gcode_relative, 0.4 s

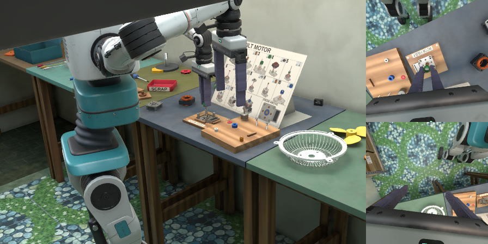R 330 -386 319, 0 0 -100, 0 100 0, 128. L 454 157 87, 0 0 -100, -14 99 0, 21. Base. Camera -156 -1532 771, 27 88 -39, 95 -31 -6

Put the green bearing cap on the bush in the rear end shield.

T2 G91 G1 X-0.3 Y1.3 Z-13.6 A0.3 B0.0 C2.1 S0.1
